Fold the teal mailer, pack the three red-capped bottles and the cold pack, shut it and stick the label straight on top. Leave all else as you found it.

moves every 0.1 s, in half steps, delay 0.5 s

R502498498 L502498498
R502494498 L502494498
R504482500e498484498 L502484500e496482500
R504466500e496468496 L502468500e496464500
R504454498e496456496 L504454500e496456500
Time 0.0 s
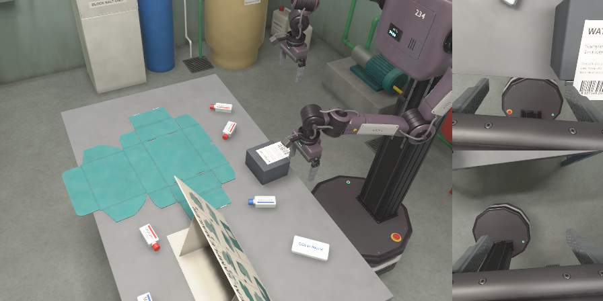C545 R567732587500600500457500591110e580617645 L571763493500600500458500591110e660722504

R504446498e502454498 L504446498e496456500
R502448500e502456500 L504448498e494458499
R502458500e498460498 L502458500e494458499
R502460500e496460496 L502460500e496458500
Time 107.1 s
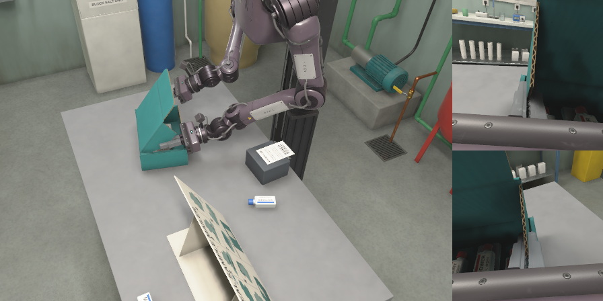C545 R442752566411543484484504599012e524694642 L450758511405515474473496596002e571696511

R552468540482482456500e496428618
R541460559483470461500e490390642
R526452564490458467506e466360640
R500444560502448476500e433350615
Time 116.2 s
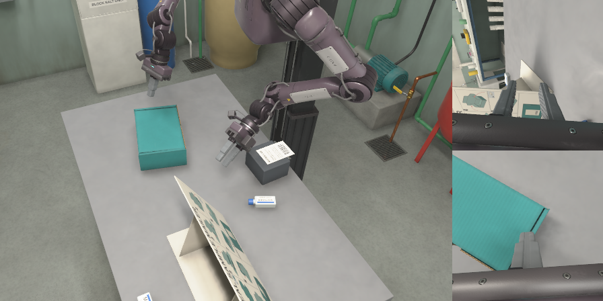C545 R436747567473591470426500568000e469660660 L503751486440551439547585524032e600678498

B470493502
B459491502
B451490503
B445489503
B440488503
B437487503
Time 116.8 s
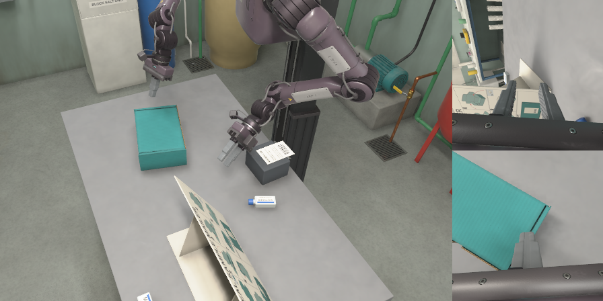C545 R439747568473592470426500567000e476660663 L507752487440552439548584525032e607677501

B437487504
B439487504
B441487503
B446488503
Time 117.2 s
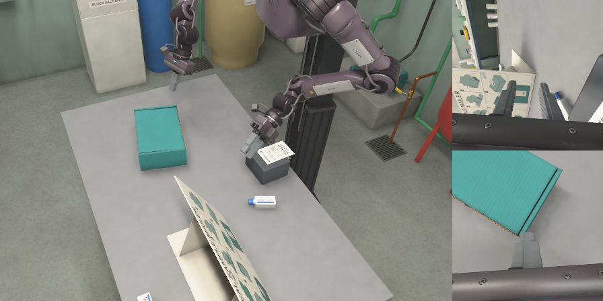C545 R461747579473591470425500567000e496660674 L529751498440551438547585525032e629677513

B453490503
B462492502
B471494501
B481497501
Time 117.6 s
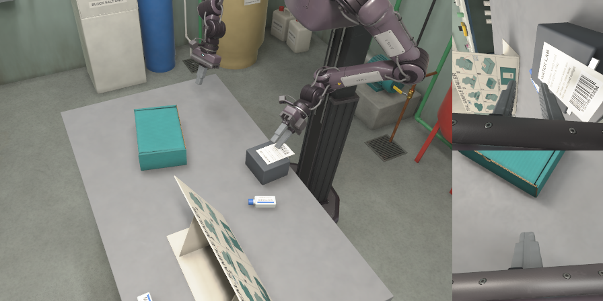C545 R486747591473591469425500566000e520660686 L555751511441551437547585525032e654678527

B492499501
hold
hold
hold
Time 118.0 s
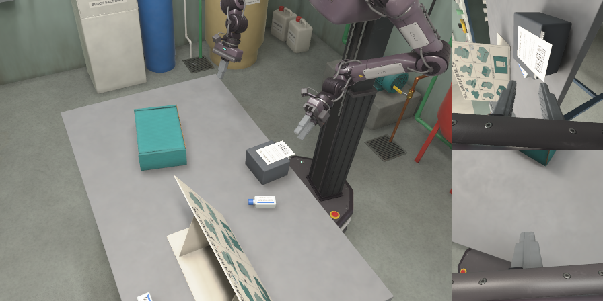C545 R504747601473591469424500565000e535660695 L573751522441551437546585526032e670678537

hold
hold
L486528498488500522497
L464556494478502544495e443552563
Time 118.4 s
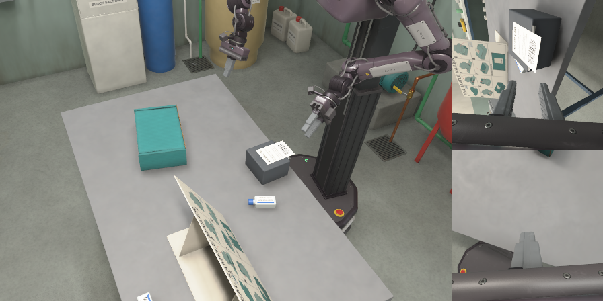C545 R506747601473591469424500565000e536660695 L576751522442551437546585526032e672678538

L453554491479502540500e432554566
L454538487486502527500
L459524482491500516500
R502498499 L472514482496500507473
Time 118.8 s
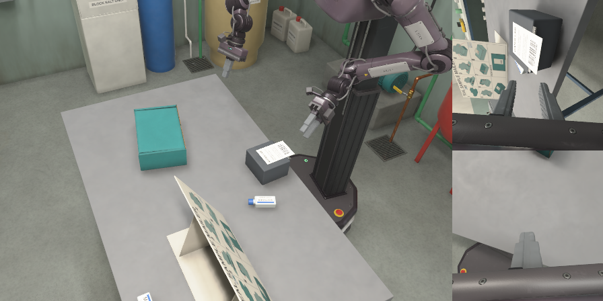C545 R506747601473591469424500565000e536660695 L575752522441549436544586525032e670680539

L487506488
hold
hold
hold
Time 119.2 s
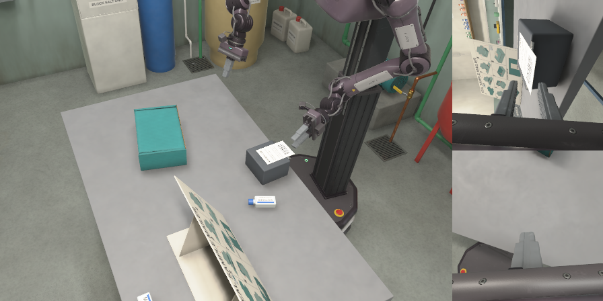C545 R506747602474591469424500565000e536660695 L565762520430522432520597511027e656690550

L504496501500500500500
L506482502499500502500
L510464503499500504500
L512452503499500504500
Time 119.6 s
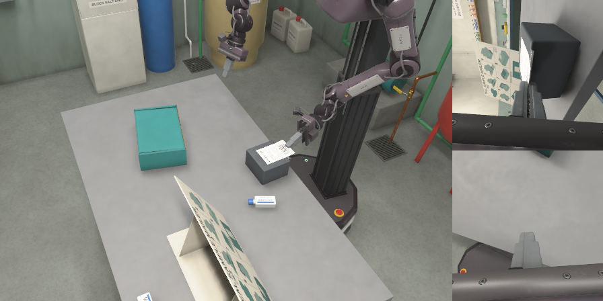C545 R506747602473591469424500565000e537660695 L562763518430519431517598509000e654691549

L512436503496500505500
L509430505496500505500
L506452502
hold
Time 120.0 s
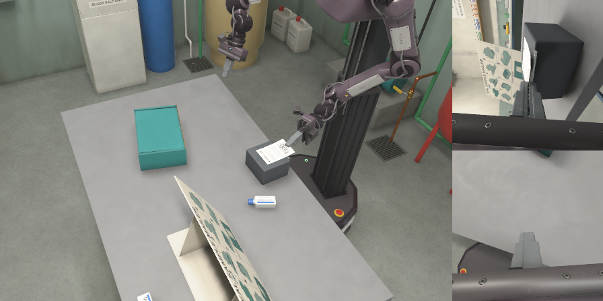C545 R506747601474591469424500565000e536660695 L562760518429517431516598509000e656690549

L501498498499500502500
hold
B501500500
B506499500
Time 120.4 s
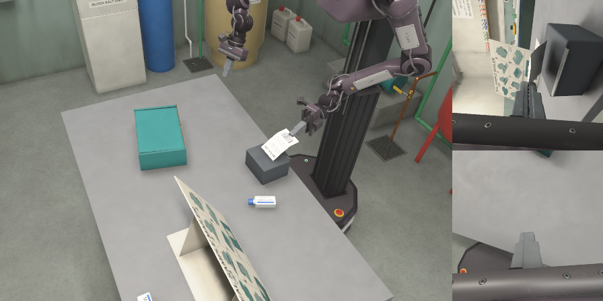C545 R506747602474591469424500565000e537660695 L564747519429514431513599507000e663686546

B516495499
B527492499
B537489499
B545487498
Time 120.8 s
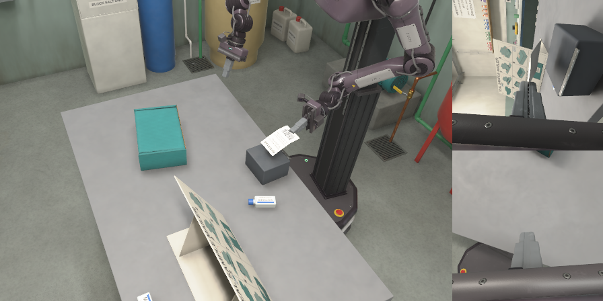C545 R506747601474591469424500565000e536660695 L563746519429513431512599507000e663686546

B549485498
B549485498
B546486498
B541487498
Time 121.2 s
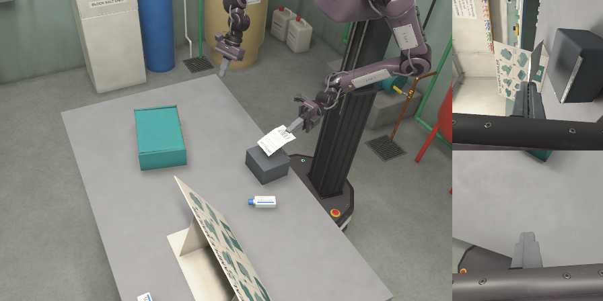C545 R498746601473591469424500565000e526660695 L556746519429513431511599507000e651686545

B533490499
B523493499
B512496500
hold
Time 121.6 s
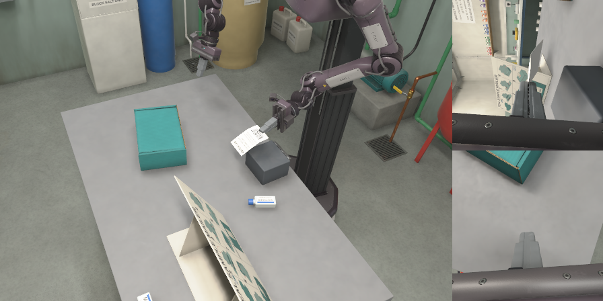C545 R474747602474591469425500566000e504660695 L531746519428514432512599507000e629686545

hold
hold
hold
hold
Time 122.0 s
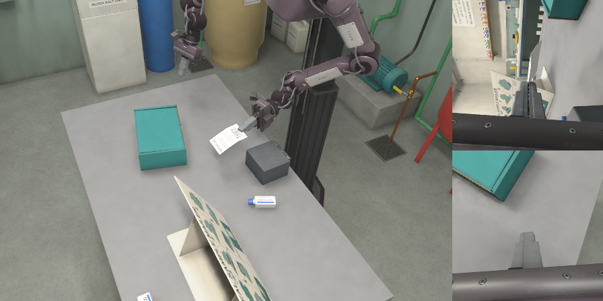C545 R460747602473591469425500566000e493660696 L517746519428513432512599507000e617686545

hold
hold
hold
hold
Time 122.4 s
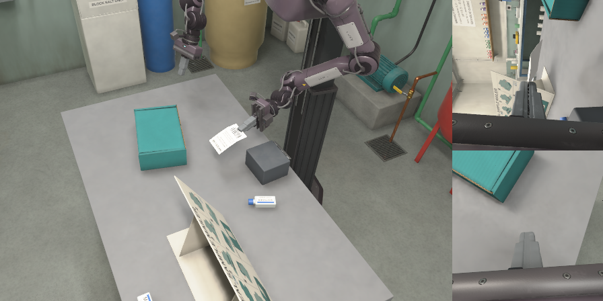C545 R462747602473591469425500566000e493660696 L519746519428513432512599507000e617686545

R498498493 L495500503
R465498460 L458500518500506500500
R433500424500502500500 L417500534500512500500
R419500408 L397502539500512500500
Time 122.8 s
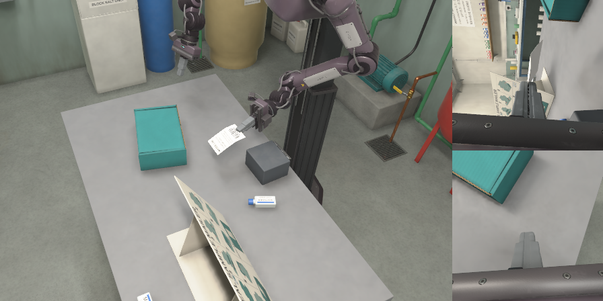C545 R460747602473591469425500566000e492660696 L517746519428513432512599507000e617686545

R418498406500502500500 L398502541500512500500
R421496407500502500500e458508392 L401500544500514500500
R431496416e464498395 L403500545500514500500
R460494450501502502500 L403500545500514500500
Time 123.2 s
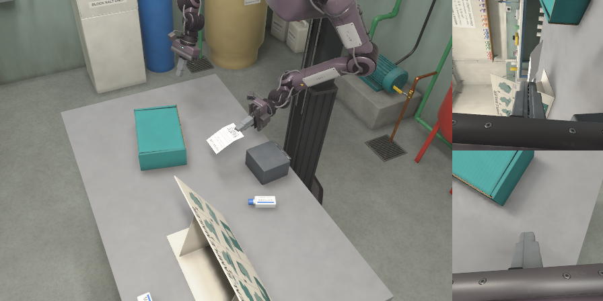C545 R456747596473591469425500566000e488664687 L511746522426513434512599506000e612689545

R488496484 L403500545500514500500
L403498545500514500500
L406498543502512501500
L418500536500510500500
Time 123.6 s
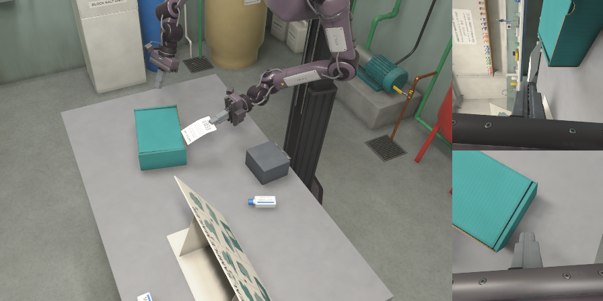C545 R437747575473592470426501567000e480666664 L488747531420513441513599505000e598696548

L437500527501510498500
L467500514
hold
hold
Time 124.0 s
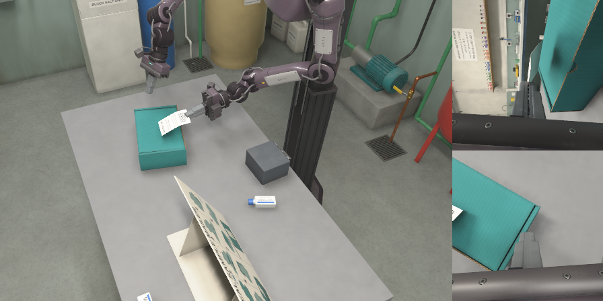C545 R434747571472591471426499568000e479666661 L466747540415513449513599503000e582699551

hold
hold
hold
R500500500
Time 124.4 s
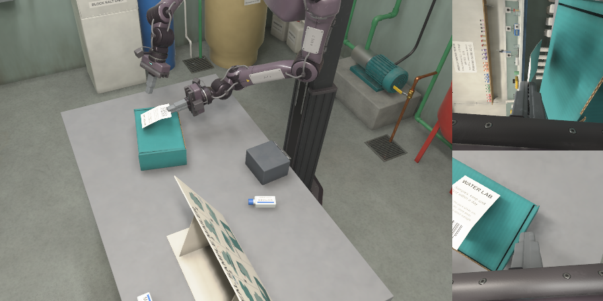C545 R433747571472591471426500568000e479666661 L454747545412514454514599503000e575699553

hold
R502498501
hold
hold
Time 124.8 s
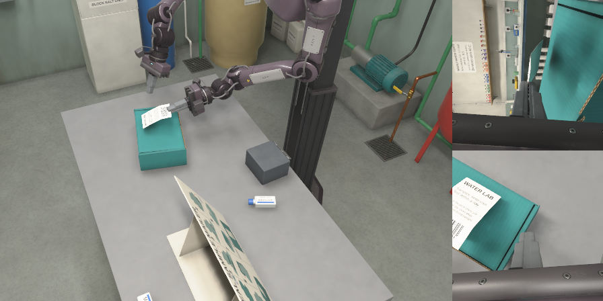C545 R434747571472591471427499568000e479666661 L454747545412514454514599503000e575699552

L498516499
L494532500501500496500
L496536501502500492500
R502500492 L504534501503500490500
R504512453 L508528500503500490500
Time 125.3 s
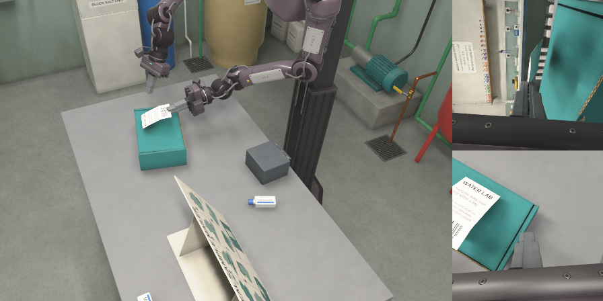C545 R433747572472591471427499568000e479666661 L454747545412514454514599503000e575699552

R505522410 L510522501502500492500
R507528388 L509516498502500494500
R507530390500500500500 L507510496501500496500
R507538413 L504504499
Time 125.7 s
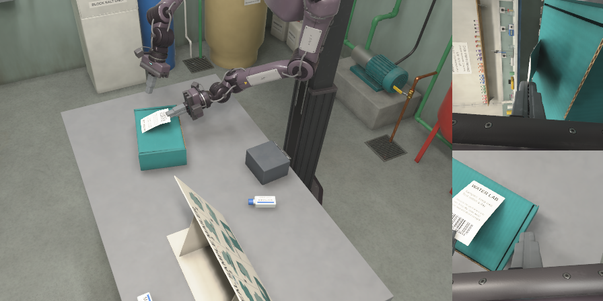C545 R433747571472591470427500568000e479666661 L453755545413518454519598504000e571699554

R505542441
R503540472
R502532494 L501496502500500500512
R501518504 L501494502
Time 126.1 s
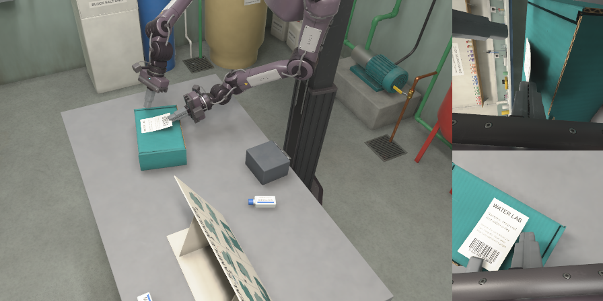C545 R434754549473592470427500568000e481669638 L455759545414523455523597505000e571699555

R503512505 L501494502
hold
L508498502
L523496506
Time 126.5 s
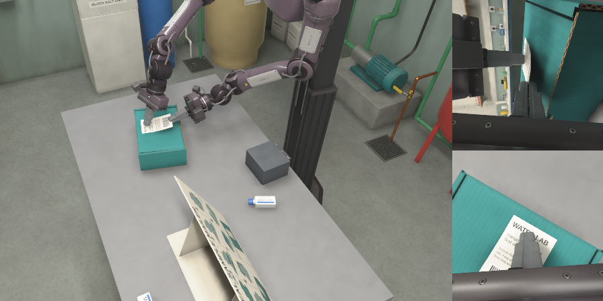C545 R434762541472591470427500568000e485669625 L455759545414523454523597505000e571699555

L541494503501500498505
L551484478502500494500
L556472453503500490507
L553466427502500484500
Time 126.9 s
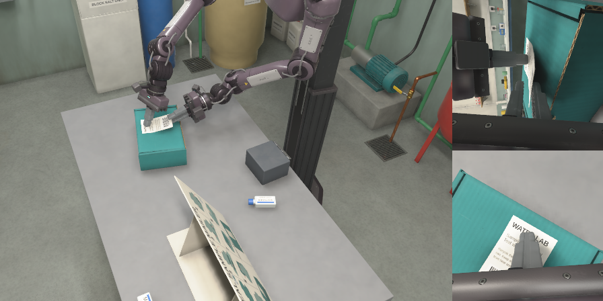C545 R434762541472591470426500568000e486669624 L455758545414523454523597505012e572699554

R503510505 L542462412503500482508
R507500504 L530460402505500483500
R515490506 L522460400505500481509
R536486512e490506537 L518460401503500480500
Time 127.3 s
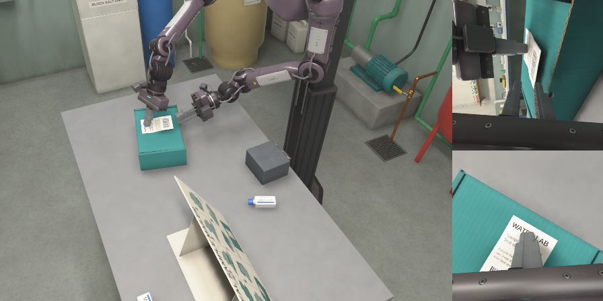C545 R434762541472591470426500568000e486669624 L465755541415528455528596506024e585699548

R554490516e494510544 L517460403503500480509
R546508514e504514524 L518462401503500480500
R523522508e508510500 L516464407505500483500
R508518502 L509478442503500490500
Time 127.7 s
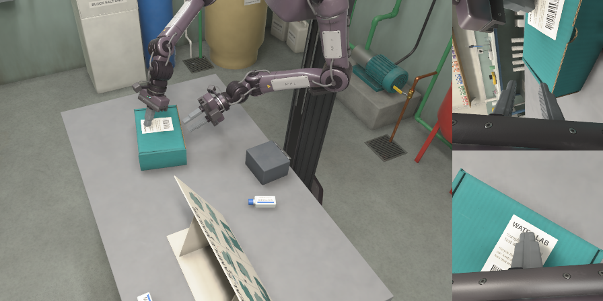C545 R435761541472591471427500568000e485670626 L473747520420541456542590510041e597695532

R504510501
R506500502 L498502499
R514490504
R537488508
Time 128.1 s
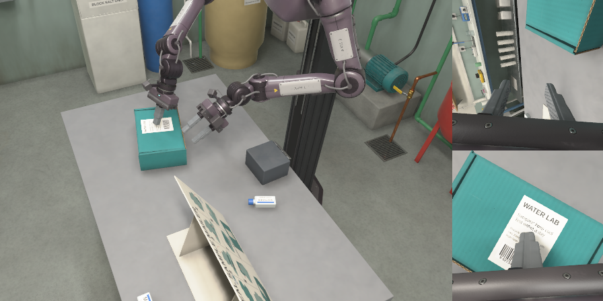C545 R443762543472591470427499568000e485672633 L476738499427554458554583512050e603689517

R554490514
R544508512
R521522508
R505516503
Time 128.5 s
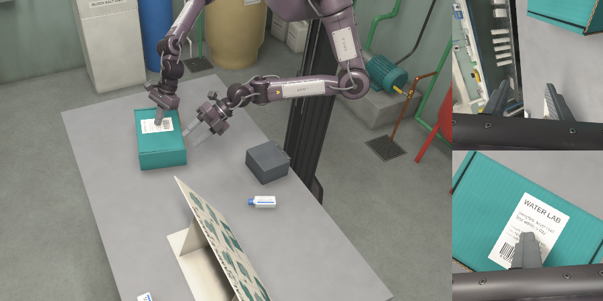C545 R444762543472591471426500568000e485672634 L476738496428555458556582512050e603688516

R501506502
R501482502
R501454511500500500511
R500436548e478484558
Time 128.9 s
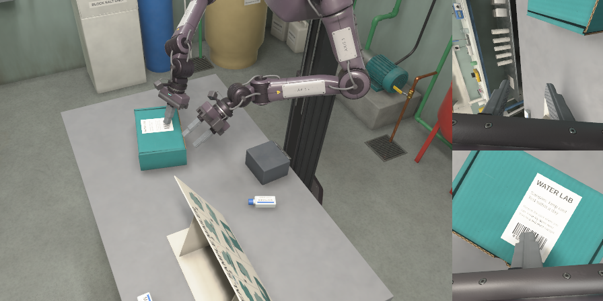C545 R453762545472591470427500568000e486675638 L477738496428555458555582512050e603688516

R499440591500500500524
R495452619
R495464627500500500537
R495470627
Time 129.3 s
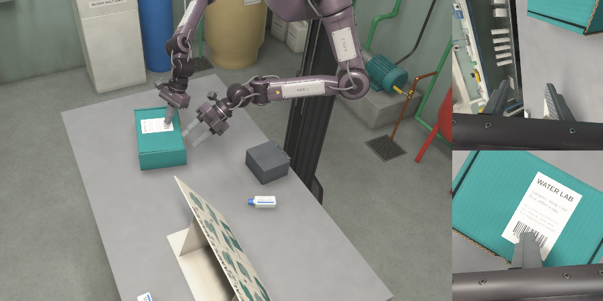C545 R452758545472591470427500568000e485675641 L476738496428555458556582512050e603688516

R495472627501500498540e514462611
R495470627501500498540e518452610
R496472617500498500527e526452598
R499484572
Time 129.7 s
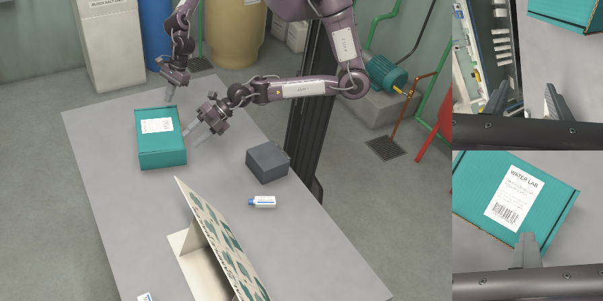C545 R452747568472591470427499568000e483671665 L476738497428555458555582512050e603688516

R502494523500500500500
hold
R499500496
hold
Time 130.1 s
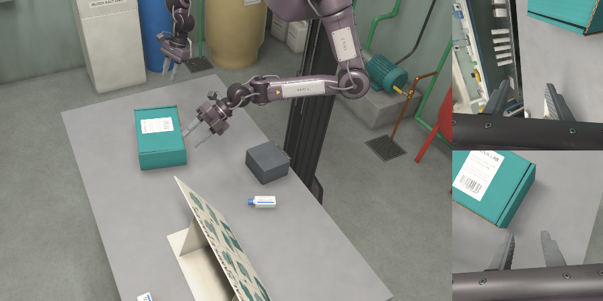C545 R450741595472591470426500568050e488661689 L476738496428555458555582512050e603688516

hold
R503498503 L503496503
L503496505
hold
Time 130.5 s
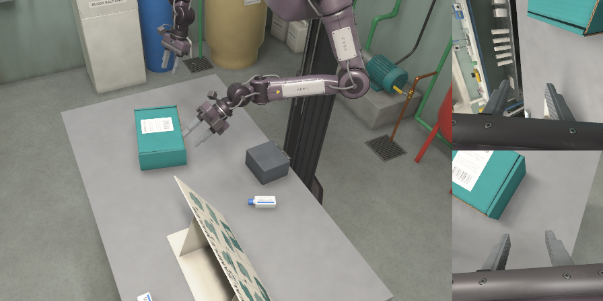C545 R450740598472591470426500568050e489660691 L476738496428555458556582512050e603688516

L502500501
hold
hold
hold
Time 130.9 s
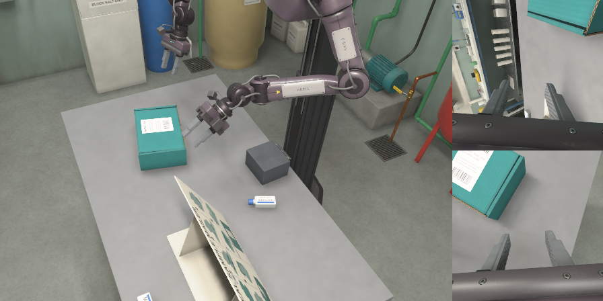C545 R450740599472591470426500568050e489660691 L476738497428555458555582512050e603688516

hold
hold
hold
hold
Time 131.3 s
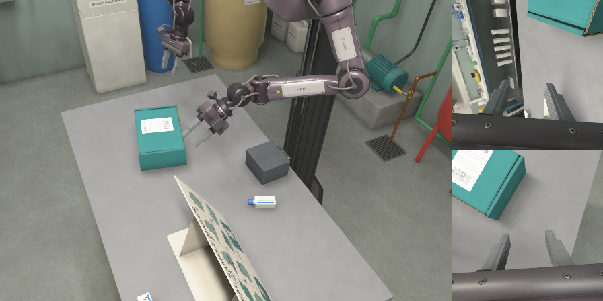C545 R450740599472591470426500568050e489660691 L476738497428555458555582512050e603688516

hold
hold
hold
hold
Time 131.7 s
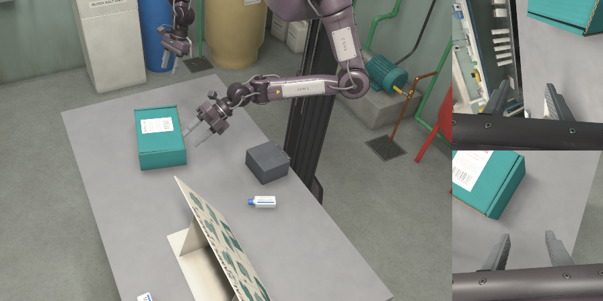C545 R450740599472591470426500568050e489660691 L476738497428555458555582512050e603688516

done
